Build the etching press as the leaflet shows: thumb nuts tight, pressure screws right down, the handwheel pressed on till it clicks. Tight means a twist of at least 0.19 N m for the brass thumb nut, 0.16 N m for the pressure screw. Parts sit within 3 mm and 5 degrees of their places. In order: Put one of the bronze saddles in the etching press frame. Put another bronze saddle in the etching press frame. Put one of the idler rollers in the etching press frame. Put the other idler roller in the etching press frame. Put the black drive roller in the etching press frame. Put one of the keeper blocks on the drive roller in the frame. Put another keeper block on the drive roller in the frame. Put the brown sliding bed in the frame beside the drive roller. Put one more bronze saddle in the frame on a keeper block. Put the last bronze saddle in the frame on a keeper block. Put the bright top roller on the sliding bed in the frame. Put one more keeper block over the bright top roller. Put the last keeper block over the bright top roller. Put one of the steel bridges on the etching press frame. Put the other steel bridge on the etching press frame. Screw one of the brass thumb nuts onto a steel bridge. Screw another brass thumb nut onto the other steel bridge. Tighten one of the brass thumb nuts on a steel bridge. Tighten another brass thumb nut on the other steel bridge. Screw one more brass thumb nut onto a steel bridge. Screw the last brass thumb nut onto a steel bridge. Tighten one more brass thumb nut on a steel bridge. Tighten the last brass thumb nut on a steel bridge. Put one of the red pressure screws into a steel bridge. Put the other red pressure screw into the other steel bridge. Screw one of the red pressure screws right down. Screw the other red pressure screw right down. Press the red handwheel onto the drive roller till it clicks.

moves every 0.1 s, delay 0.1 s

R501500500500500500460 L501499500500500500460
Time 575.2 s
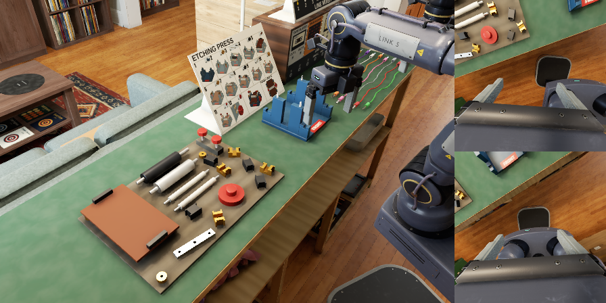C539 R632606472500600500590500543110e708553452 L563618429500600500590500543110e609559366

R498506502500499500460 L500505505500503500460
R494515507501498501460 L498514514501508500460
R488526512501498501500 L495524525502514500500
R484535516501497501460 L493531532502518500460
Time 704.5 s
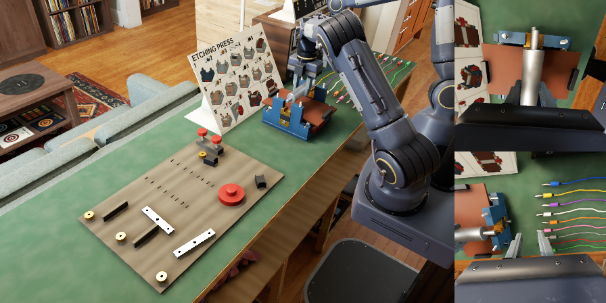C539 R600650567500600501564499577032e660562525 L570663532500600500577500436035e570579457

hold
hold
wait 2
L501499499
L501501499
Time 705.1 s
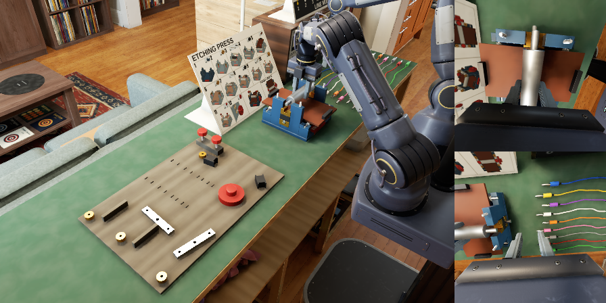C539 R600650567500600501564499577032e660562525 L570664532500600500577500436035e570579458

L501505499
L501509498
L501512498
L500512499
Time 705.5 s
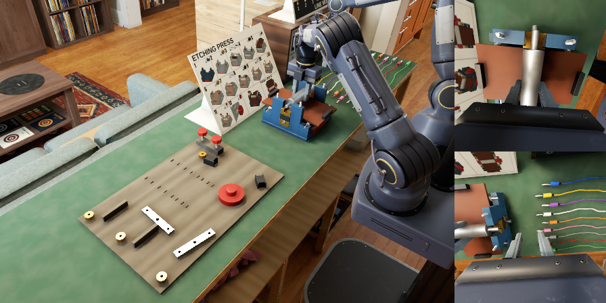C539 R600650567500600501564499577032e660562525 L571668532500600500577500436035e569581459

L500506499
hold
hold
hold
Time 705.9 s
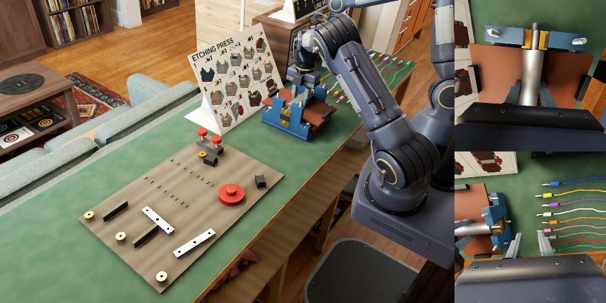C539 R600650567500600501564499577032e660562525 L570671532500600500577500436035e569581459

hold
L500500499500500500514
L500500499500500500506
hold
hold
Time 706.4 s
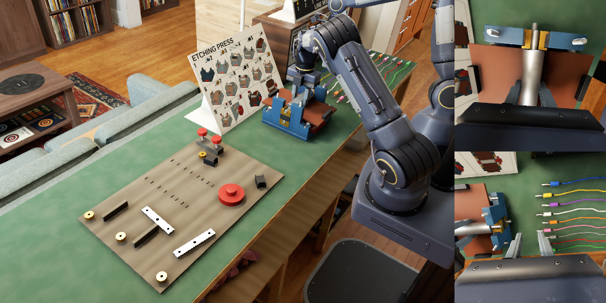C539 R600650567500600501564499577032e660562525 L570671532500600500577500436045e569582460

hold
hold
L501493498
L501481498
R498499491500502500508 L500466499
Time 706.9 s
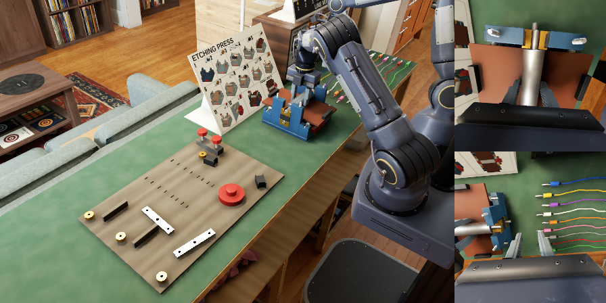C539 R600650567500600501564499577032e660562525 L570669532500600500577500436041e570580458

R494499478500507500500 L499456498500499500500
R488499464500511500500 L490458491500492500503
R484498454500514500500 L475470480500482500500
R482499449500516500500 L462484471500474500500
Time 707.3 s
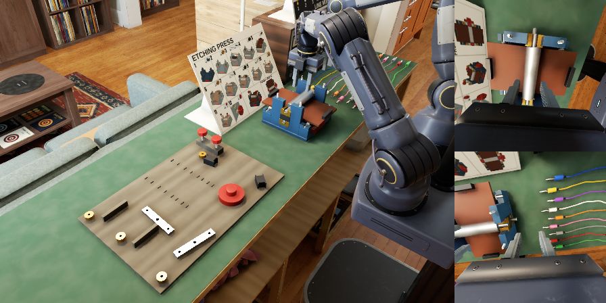C539 R597650557500600500572500569040e659560521 L567653530500600500582500443041e570575452

R481499448500516500500 L457494468500470500500
R479499448500514500500 L457499467500468500503
R478499449500513500500 L456500467500467500495
R478499450500513500500 L457499469500466500500
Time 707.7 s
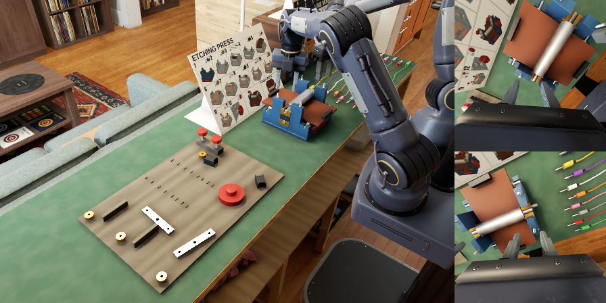C539 R588650535501600501586499551040e655558514 L549650516500600500599500484044e567571441

R477500450500512501500 L457499472499463500500
R477499449499512501500 L458499475499461500505
R477499449499512500500 L460500477500461501500
R477499450500512500500 L462500477500461501500
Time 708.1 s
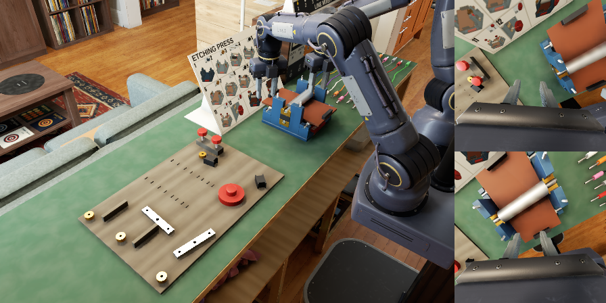C539 R578650513500600500594500535040e647558506 L531650505501600500592500539039e564571437

R477500451500512501500 L462499478500462500500
R480500455500511501500 L465499480500465500500
R484499464499508500500 L473499485500473500500
R490499476499505500500 L483499490500482501500
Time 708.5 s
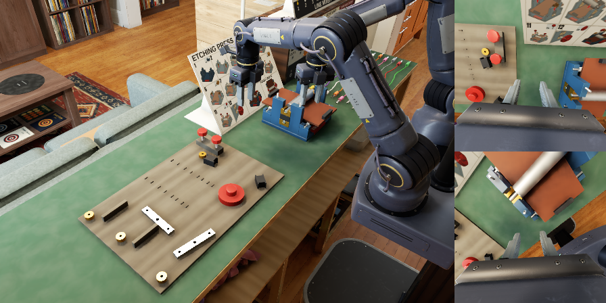C539 R568650493500600501598500519040e639560497 L515650496500600500559500581039e562572436

L494499496500492501500
R501499498500501501500
hold
hold
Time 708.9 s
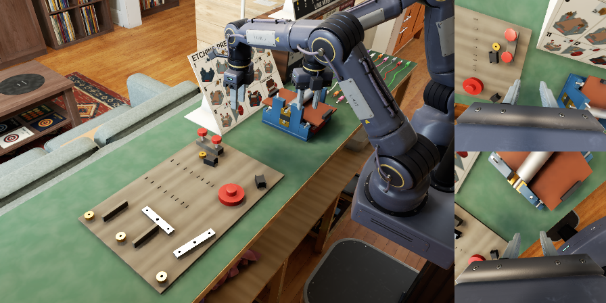C539 R566650489500600500599500515040e638560496 L512650494500600500549500587039e561572436

R501500501
hold
R502500502 L503499501
R502500502
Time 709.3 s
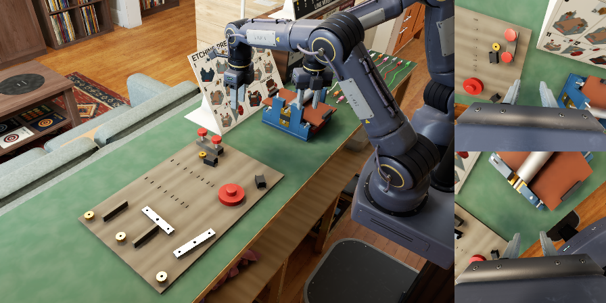C539 R566650490500600500599500515040e638560496 L512650494500600500550500587039e561572436

L502499501
hold
hold
hold
B500505500
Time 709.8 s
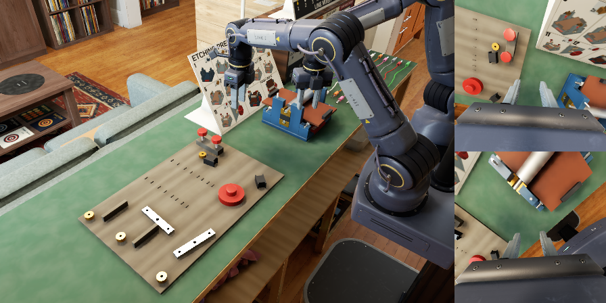C539 R566650490500600500599500515040e638560496 L512650495500600500550500587039e562572436

B500516500
B500530499
B500542499
B499552499
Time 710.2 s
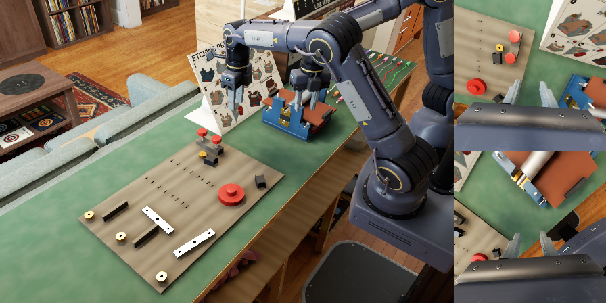C539 R561650484500600500599500515040e631560487 L507650489499600500550500587039e554572428

B499559499
B500563499
B500564500
B500560500
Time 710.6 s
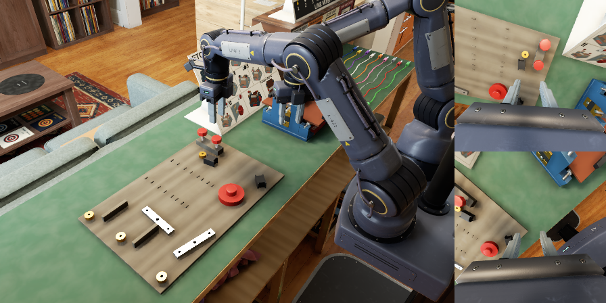C539 R545650464500600500599500515040e615560467 L491650469500600500550500587039e538572408

B499554499
B499546499
B500533500
B500521500
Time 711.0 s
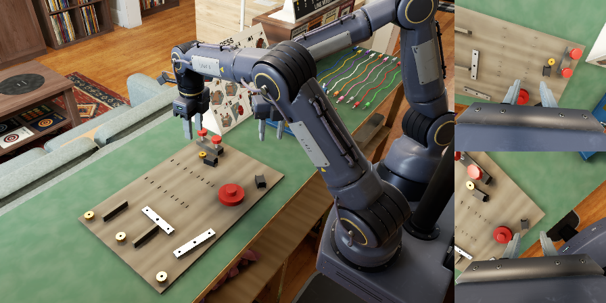C539 R531650447500600500599500515040e602560452 L477650452500600500550500587039e525572393

hold
hold
hold
hold
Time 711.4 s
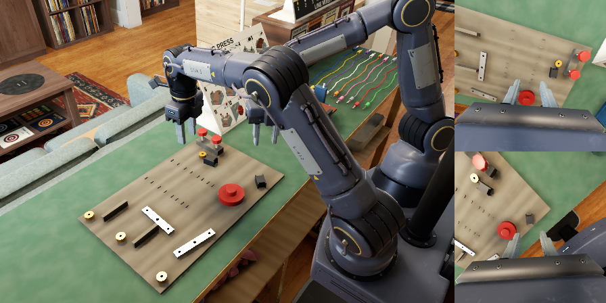C539 R529650445500600500599500515040e601560451 L475650450500600500550500586039e524572391

hold
hold
hold
R501514499
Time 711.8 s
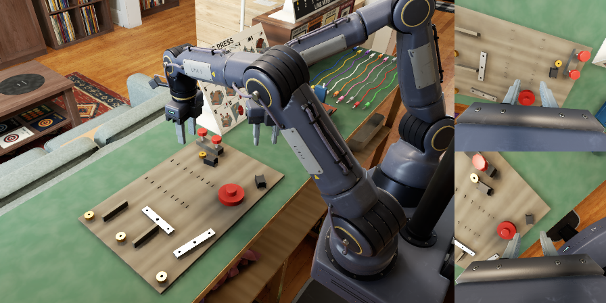C539 R529650445500600500599500515040e601560450 L475650450500600500550500586039e524572391

R500531498
R500544498
R500549498500499500500
R500544498
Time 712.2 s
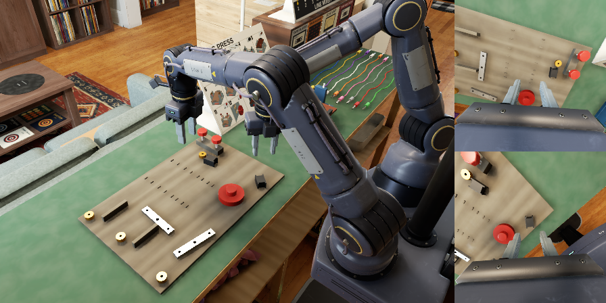C539 R529665444500600500599500515040e593565449 L475650450500600500550500586039e524572391

R500533498
R501518499
hold
hold
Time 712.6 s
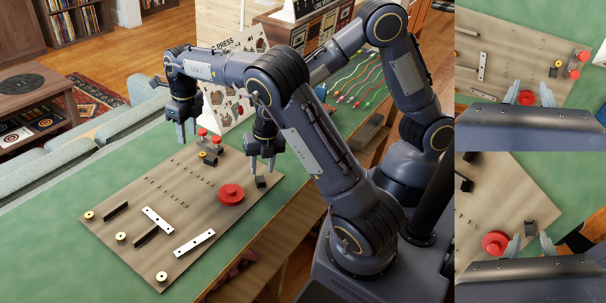C539 R528677443500600500599500515040e588568449 L475650450500600500550500586039e524572391

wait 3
R501499499
hold
R501499499
hold
hold
R501506500500500500496
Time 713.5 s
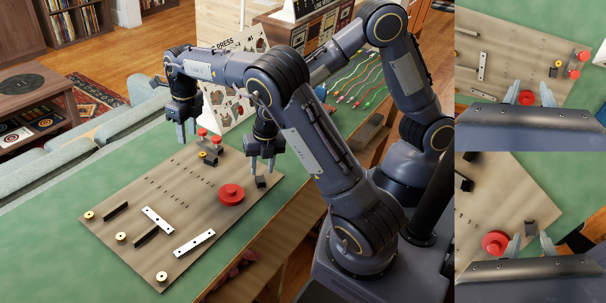C539 R528677443500600500599500516040e588568449 L475650450500600500550500586039e524572391

R501514500
R502516500
R502513500500500501506
R502512500
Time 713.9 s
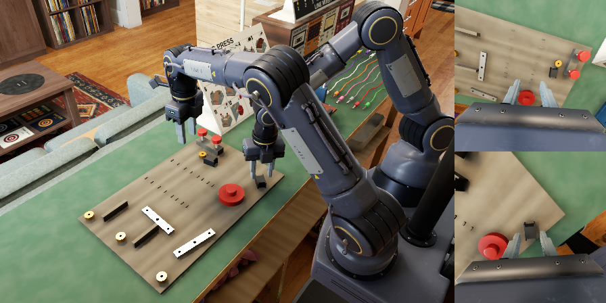C539 R528682443500600500599500516036e585570448 L475650450500600500550500586039e524572391

R501511500500500500500
R500506500
hold
hold
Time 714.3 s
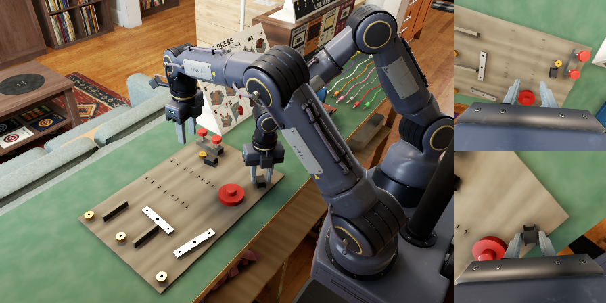C539 R528686443500600500599500516036e583571448 L475650450500600500550500586039e524572391

R502500500500500500465
hold
hold
hold
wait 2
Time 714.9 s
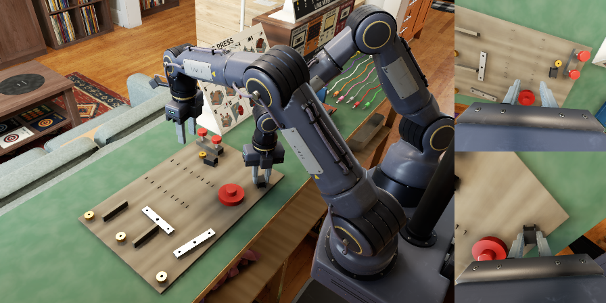C539 R528686443500600500599500516025e583571448 L475650450500600500550500586039e524572391

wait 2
R501488500
R501477500
R501467499
R502462500500499500500 L503500501
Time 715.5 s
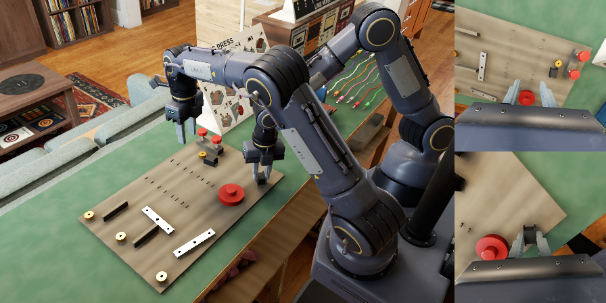C539 R528680443500600500599500515025e588568448 L475650450500600500550500586039e524572391

R505458505500495500500 L509507509
R510456511500488500500 L517516518
R518461520500479500500 L524524527
R524468527500471500500 L527529531
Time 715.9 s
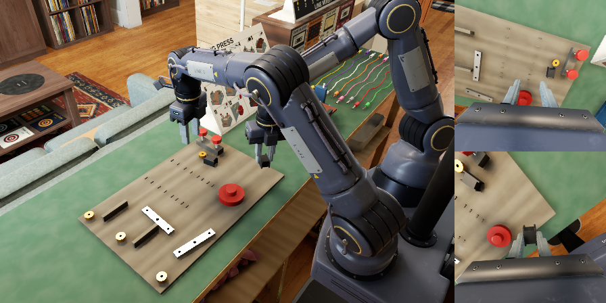C539 R531662446500600500596500528025e600561453 L479655455500600500550500586039e525574396

R526471530500467500500 L527535531500499500500
R525472529500469499500 L523538525
R522476524500473499500 L515537515
R517482518500480500500 L507530507
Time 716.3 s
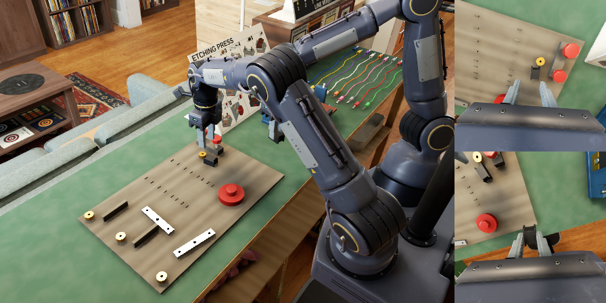C539 R541650459500600500574500568025e614558462 L489671467500600500550500587039e525580406

R509491509501489500500 L502517501
R503497502
hold
hold
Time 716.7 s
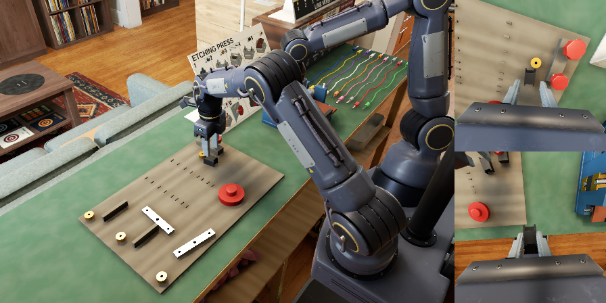C539 R545647462500600500563500577025e617557464 L490677468500600500549500587039e524582407

L501499500
hold
hold
L500499499
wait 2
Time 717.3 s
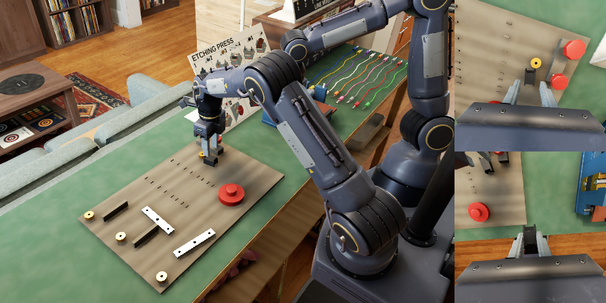C539 R545647462500600500564500577025e617557464 L490677468500600500549500587039e524582407

hold
L501507499500500500496
L501514499
L500516499
L500513499500500500506
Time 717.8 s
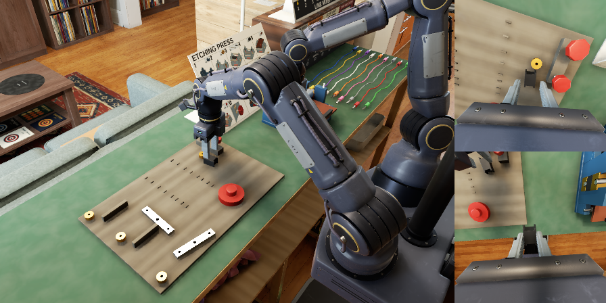C539 R545647462500600500564500577025e617557464 L490681468500600500550500587039e523584409

L501511499
L501510499
L501507499
L500502500
